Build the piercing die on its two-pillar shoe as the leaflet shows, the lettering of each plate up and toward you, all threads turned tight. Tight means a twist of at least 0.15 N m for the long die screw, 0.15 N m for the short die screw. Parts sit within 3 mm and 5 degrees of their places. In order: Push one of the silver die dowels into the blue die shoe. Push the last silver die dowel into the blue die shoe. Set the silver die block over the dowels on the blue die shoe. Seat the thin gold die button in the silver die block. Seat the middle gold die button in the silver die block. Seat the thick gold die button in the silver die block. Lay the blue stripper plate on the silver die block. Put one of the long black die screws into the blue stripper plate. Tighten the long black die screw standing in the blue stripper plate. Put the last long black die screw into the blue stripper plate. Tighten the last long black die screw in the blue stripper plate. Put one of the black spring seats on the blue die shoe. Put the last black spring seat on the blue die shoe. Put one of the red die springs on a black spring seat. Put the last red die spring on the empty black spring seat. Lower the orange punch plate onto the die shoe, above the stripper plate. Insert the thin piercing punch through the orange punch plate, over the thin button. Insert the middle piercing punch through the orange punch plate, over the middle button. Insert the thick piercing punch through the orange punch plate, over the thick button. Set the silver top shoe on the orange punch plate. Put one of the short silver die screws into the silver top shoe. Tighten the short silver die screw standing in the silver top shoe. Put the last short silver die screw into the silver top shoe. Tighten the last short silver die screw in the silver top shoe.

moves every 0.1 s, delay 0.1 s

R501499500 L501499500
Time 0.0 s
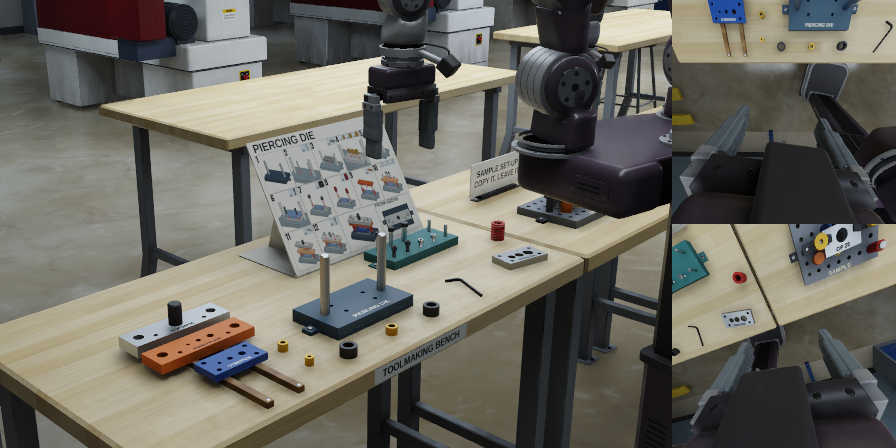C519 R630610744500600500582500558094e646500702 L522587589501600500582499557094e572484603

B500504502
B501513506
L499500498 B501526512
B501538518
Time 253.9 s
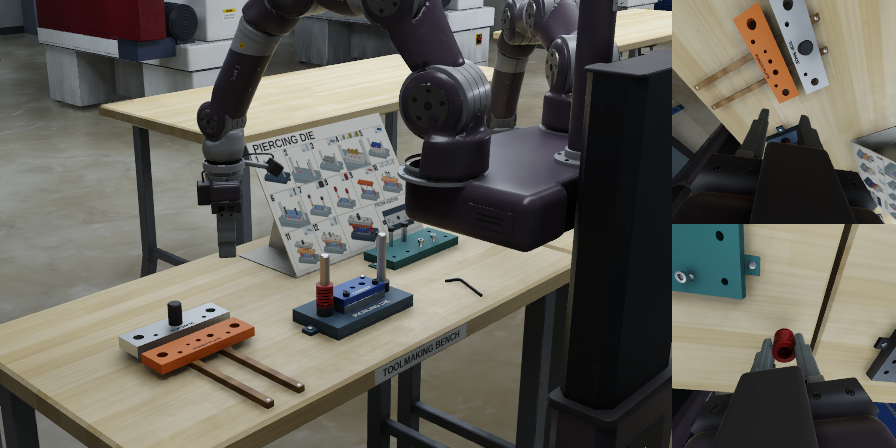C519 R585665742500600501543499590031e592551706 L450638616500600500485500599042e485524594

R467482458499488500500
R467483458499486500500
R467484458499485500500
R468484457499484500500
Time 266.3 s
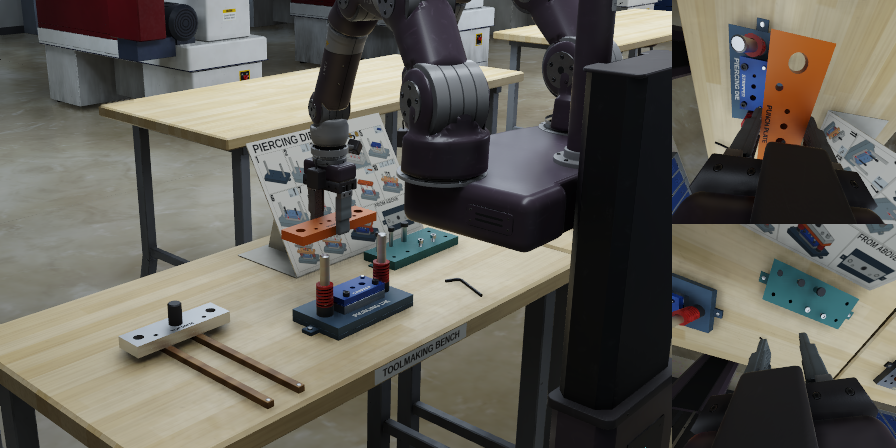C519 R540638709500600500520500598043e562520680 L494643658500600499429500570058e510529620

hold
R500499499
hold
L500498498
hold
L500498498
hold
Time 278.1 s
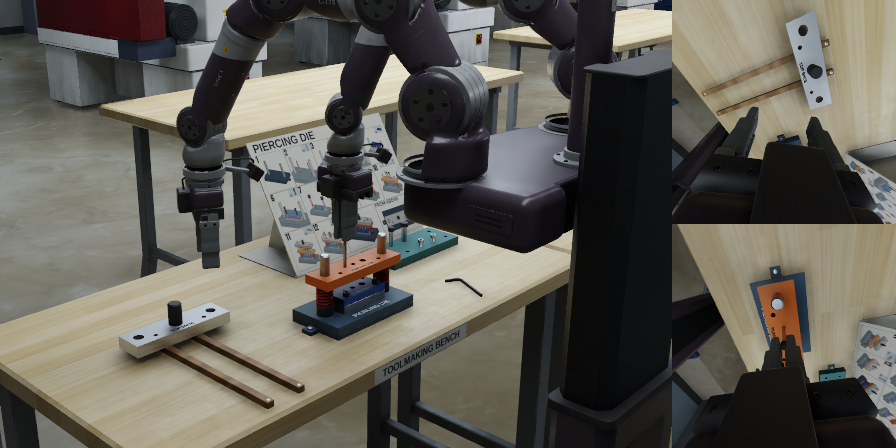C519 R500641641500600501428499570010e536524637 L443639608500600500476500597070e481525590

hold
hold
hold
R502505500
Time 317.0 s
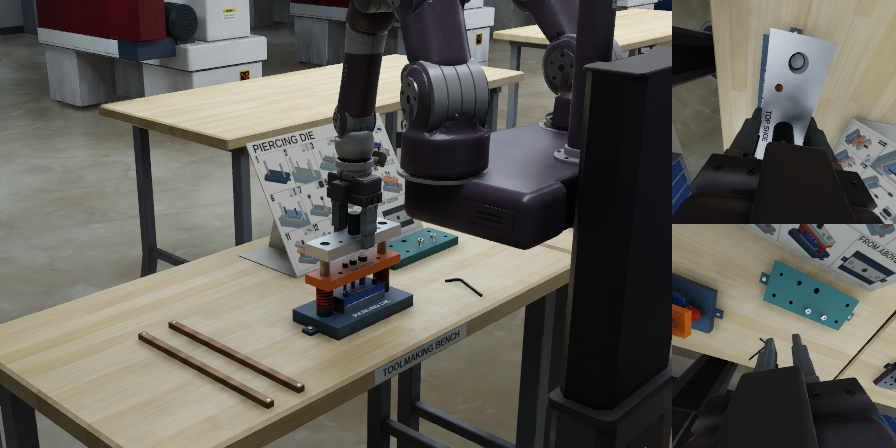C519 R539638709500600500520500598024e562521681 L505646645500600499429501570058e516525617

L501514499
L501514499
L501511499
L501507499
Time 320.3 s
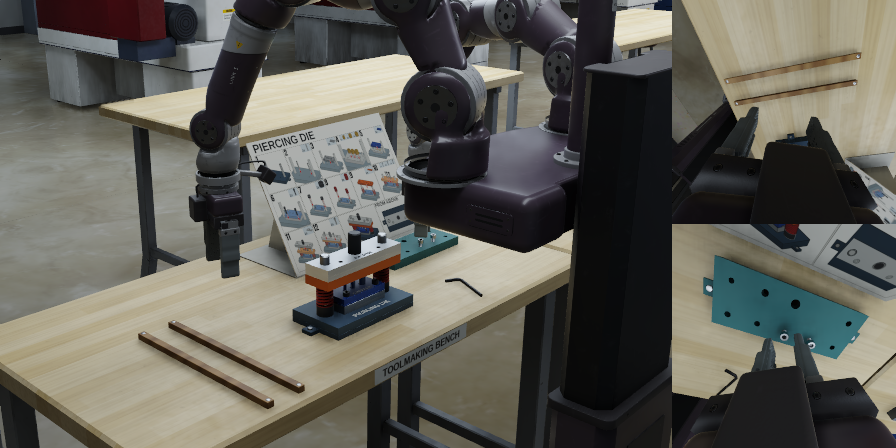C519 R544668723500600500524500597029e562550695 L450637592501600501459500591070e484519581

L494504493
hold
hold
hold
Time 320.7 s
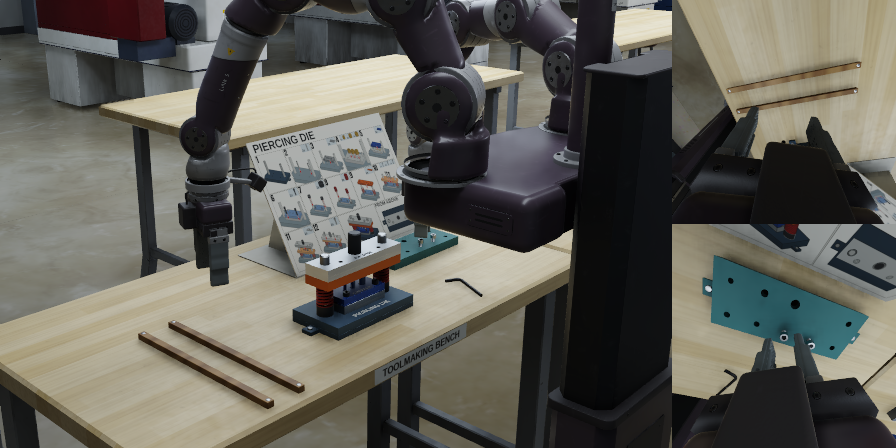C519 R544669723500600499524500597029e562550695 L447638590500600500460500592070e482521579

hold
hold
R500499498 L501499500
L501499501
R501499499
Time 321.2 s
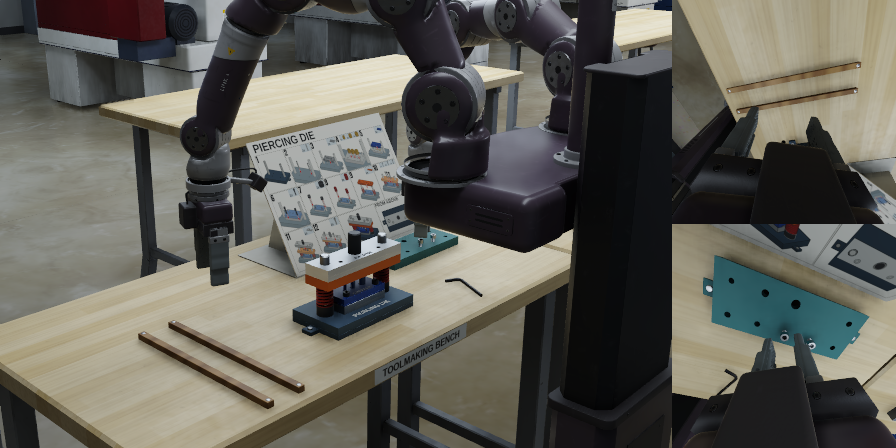C519 R544669723500600500524500597029e562550695 L447638590500600500460500592070e482521579

hold
hold
R502505500
R503510500
R503510500
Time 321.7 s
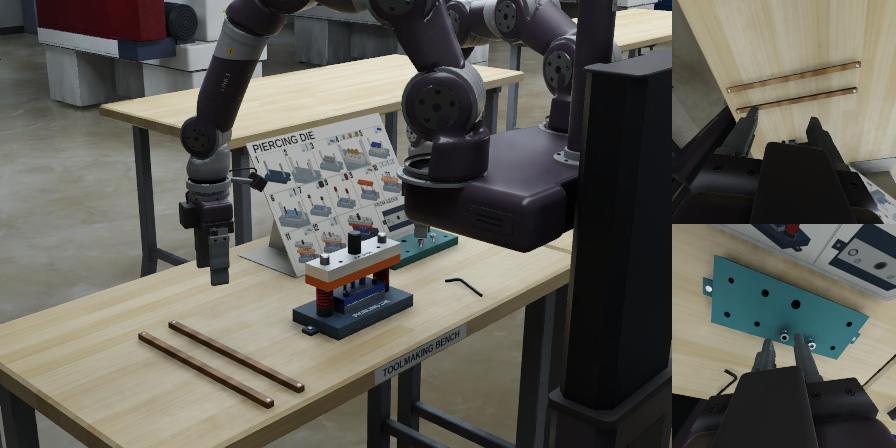C519 R544669723500600499524500597029e562551695 L447638590500600500460500592070e482521579

R502508500
R501505500
hold
hold
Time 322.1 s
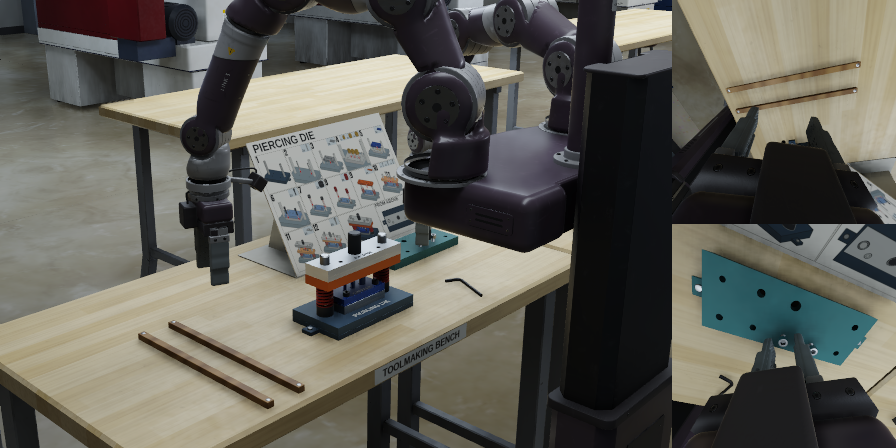C519 R545673723500600499524501597029e562555695 L447638590500600500460500592070e482521579

R501498499501500500471
hold
hold
hold
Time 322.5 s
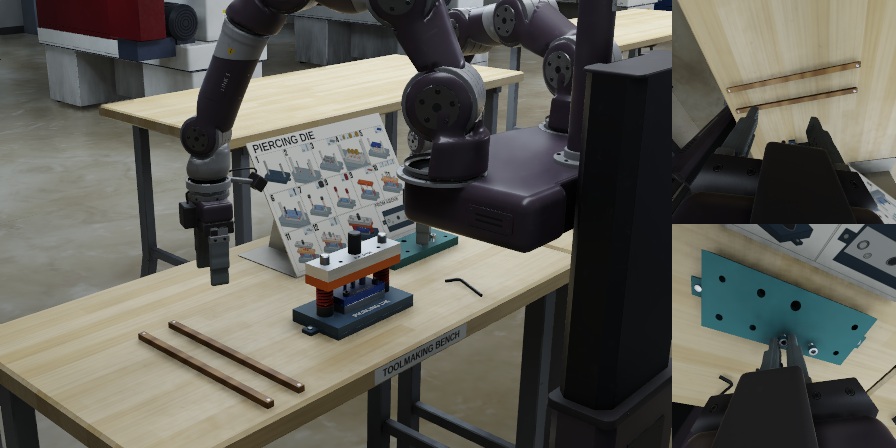C519 R545673723500600500524500597012e562554695 L447638590500600500460500592070e482521579

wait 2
R501491500
R501482500
R500474499500499500500
R499470495500497500500
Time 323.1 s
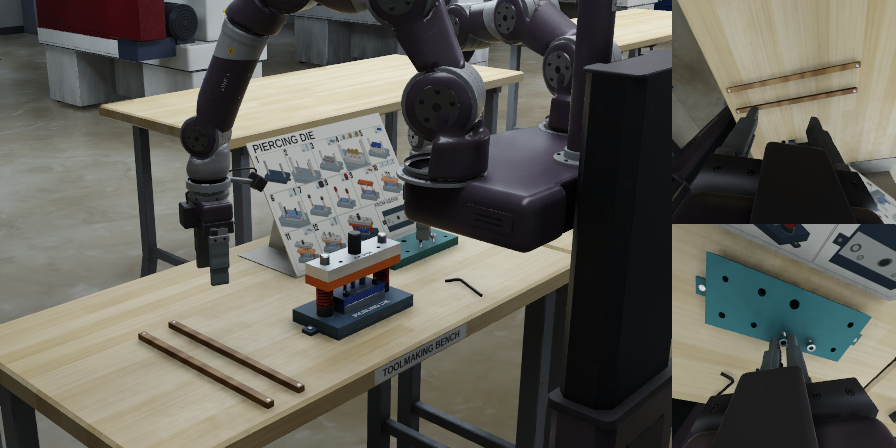C519 R545670723500600500524500597012e562551695 L447638590500600500460500592070e482521579

R493467485499491500500
R486467473499485500500
R480471462499478500500
R477475455499473500500
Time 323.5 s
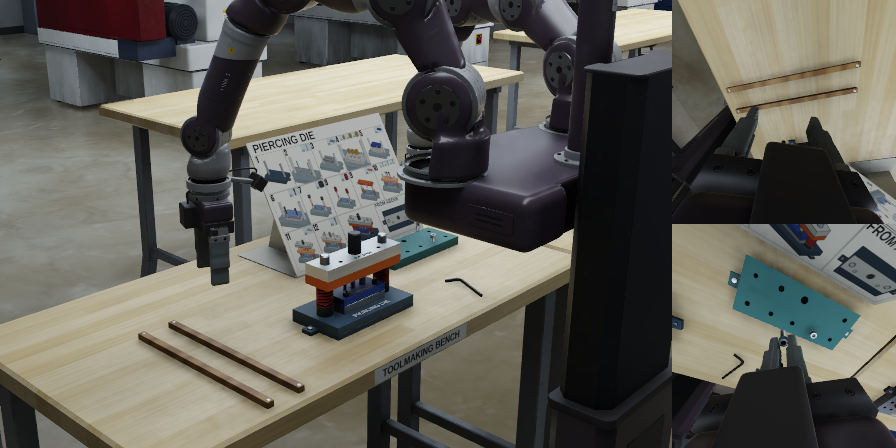C519 R542656717500600501511499599012e561538690 L447638590500600500460500592070e482521579

R476477453499468500500
R476479452499465500500
R477480454499464500500
R478480456499463500500
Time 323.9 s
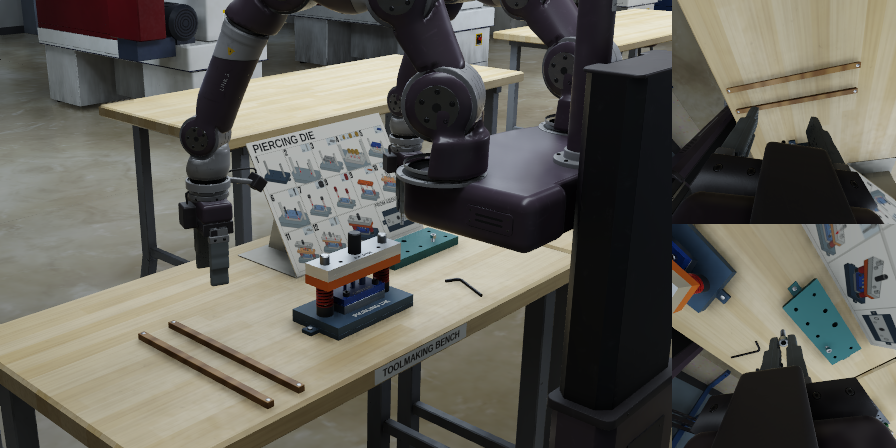C519 R531647698500600501467500594012e553527677 L447638590500600500460500592070e482521579

R478480457499462500500
R478481457499462500500
R479481457499462500500
R479481458499462501500
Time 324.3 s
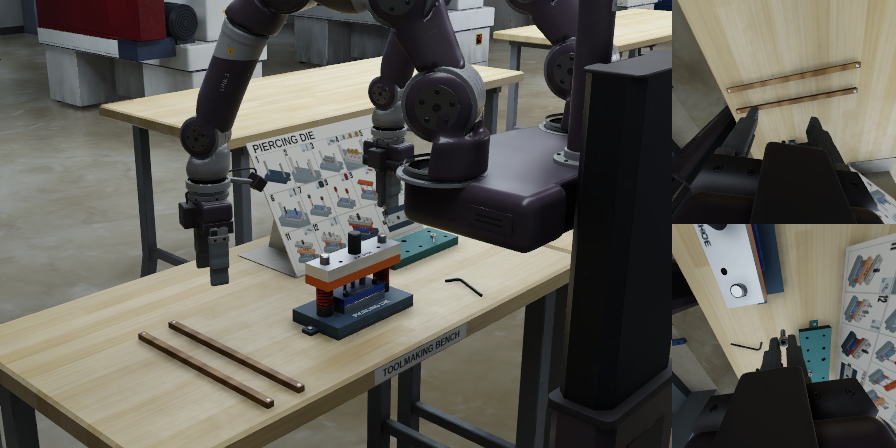C519 R522639682500600501427500568012e548519663 L447638590500600500460500592070e482521579

R478481457499462501500
R477482456499462500500
R476484453499463500500
R475488451499465500500
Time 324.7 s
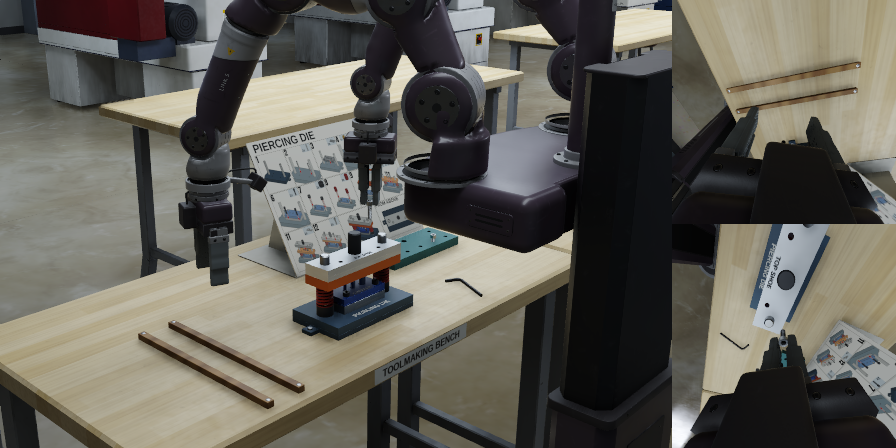C519 R511630661500600501401500512012e546514649 L447638590500600500460500592070e482521579

R475495452499468500500
R477505455499472500500
R482518464499478501500 L501499500
R488528476499484501500
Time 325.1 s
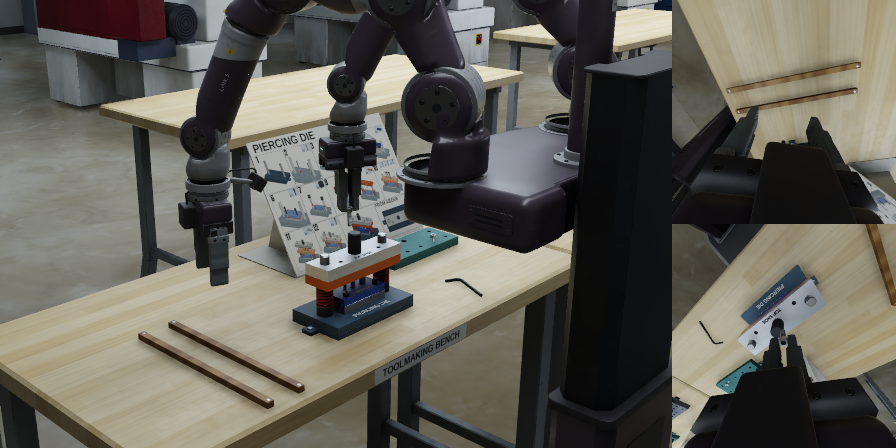C519 R501628641501600501406501465012e541515637 L447638590500600500460500592070e482521579

R495526488499490501500
R499518496
R501510500
R502505500500499500500
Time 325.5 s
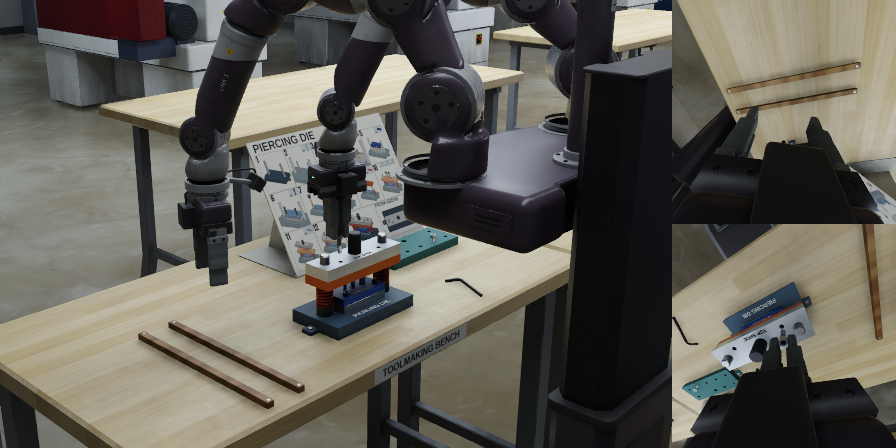C519 R497639635500600500413500450012e536523633 L447639590500600500460500592070e482521579

hold
R501501499
hold
hold
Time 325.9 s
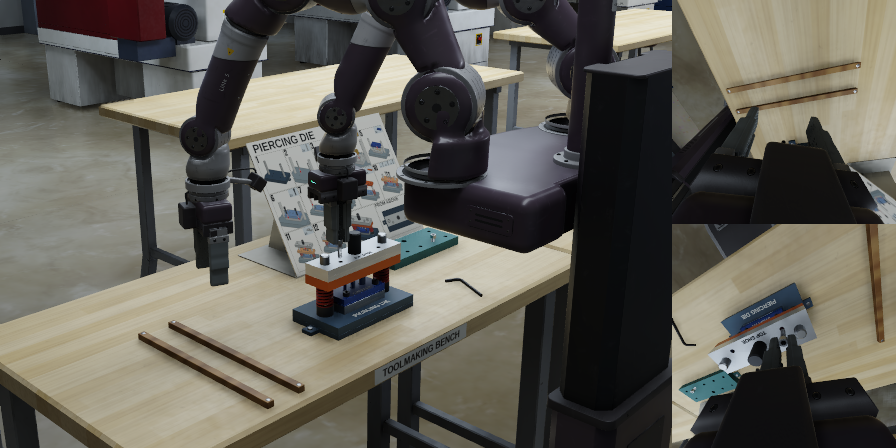C519 R497640635500600500414500449012e535525633 L447638590500600500460500592070e482521579

hold
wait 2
R502499501
hold
R502499501
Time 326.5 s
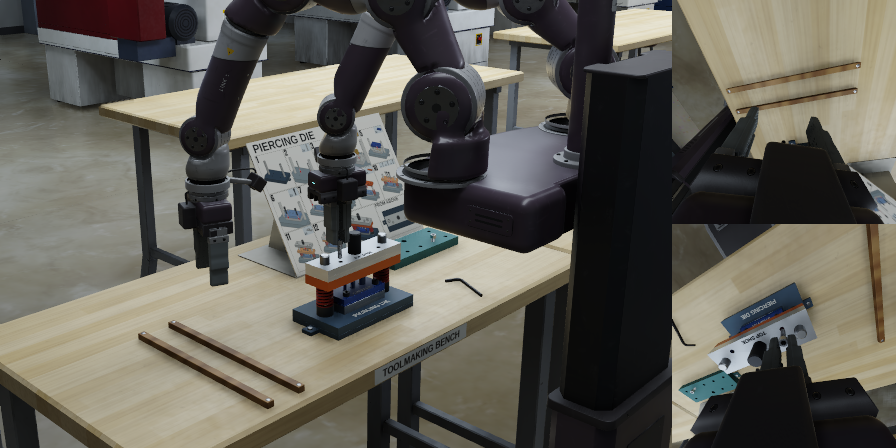C519 R497640635500600500414500450012e535525633 L447638590500600500460500592070e482521579

hold
R502499500
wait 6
R502501500500500501500
R503502500500500502500
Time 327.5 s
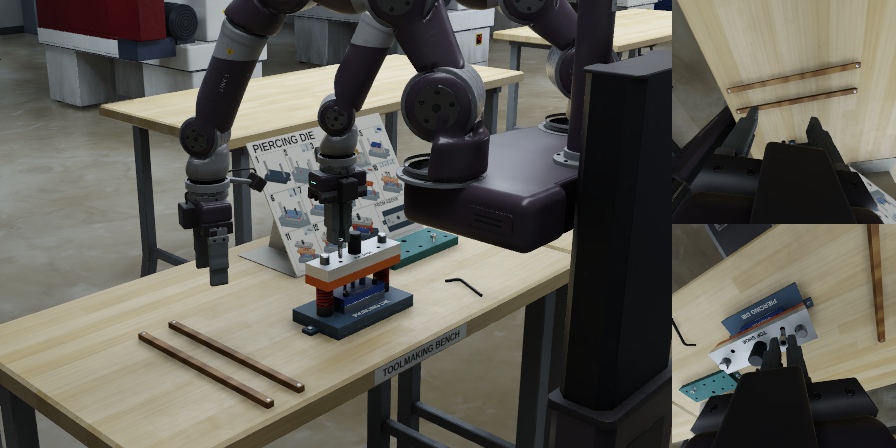C519 R497640635500600500414500450012e535525634 L447638590500600500460500592070e482521579

R503502500
R502502500
R501503500
R501503500
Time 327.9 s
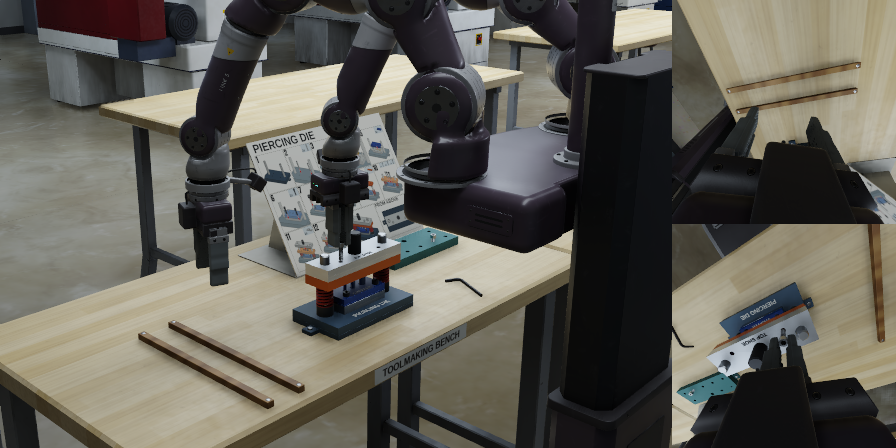C519 R498642635499600500414499450012e535525634 L447638590500600500460500592070e482521579

R501503500
R502502500
R502501500
hold
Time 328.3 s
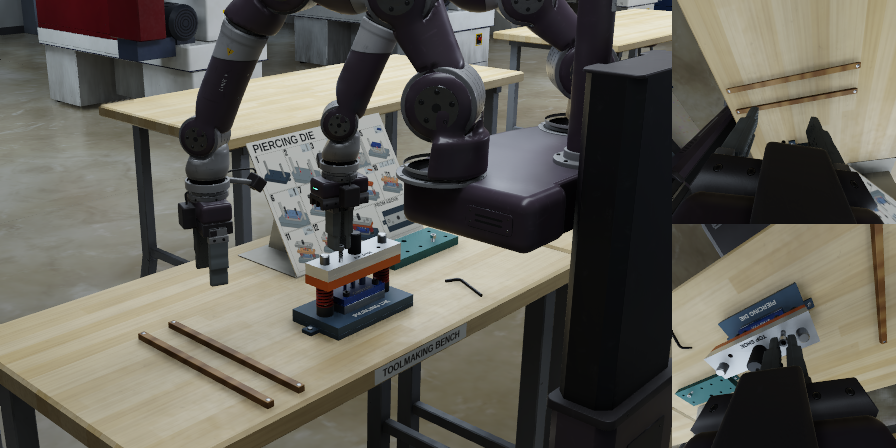C519 R498643635499600500414499450012e534526634 L447639590500600500460500592070e482521579

hold
hold
R501505500
R501510500
R502510500
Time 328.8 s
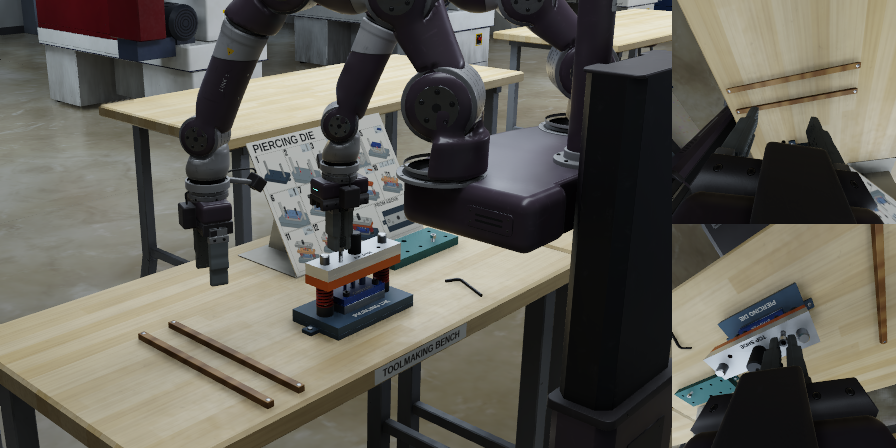C519 R498644635499600500414499450012e534527634 L447638590500600500460500592070e482521579

R502508500
hold
R502501500 L502499500
hold
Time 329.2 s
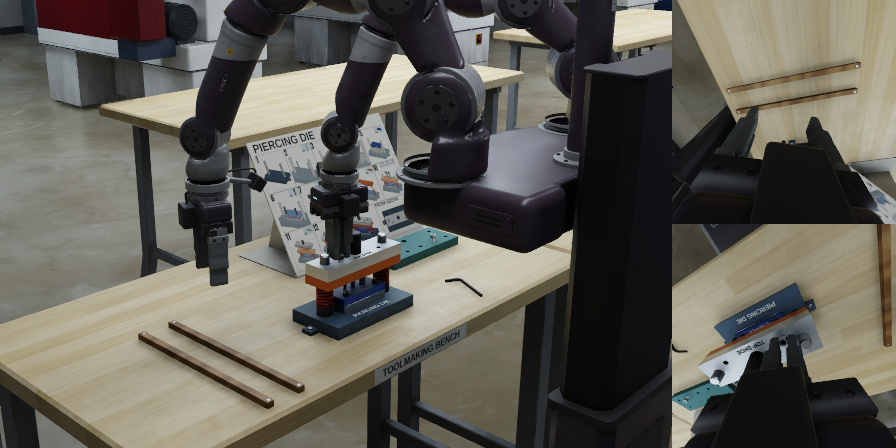C519 R497648635498600500414499450012e533530634 L447638590500600500460500592070e482521579

hold
R503501500500525499500
R504501500500550499500
R505501500500560499500
R505501499500561499500
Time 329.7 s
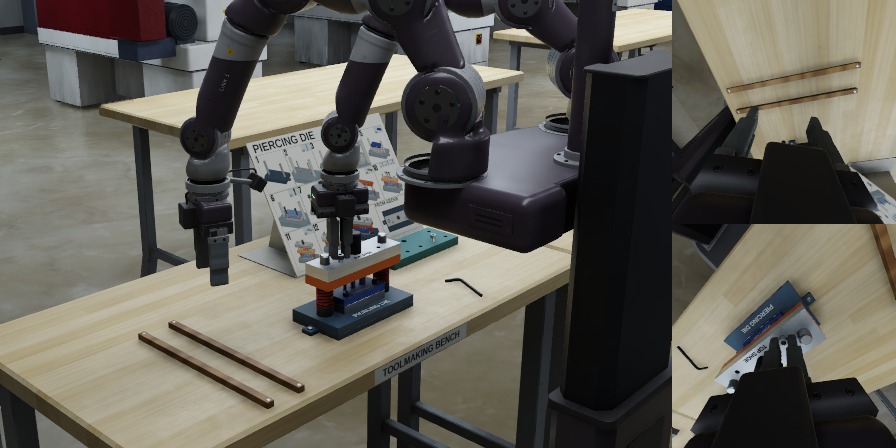C519 R498648635499600500401499483012e533530634 L447639590500600500460500592070e482521579

R505501498500560500500
R504501498499560500500
R504501497499561500500
R503501497500561500500
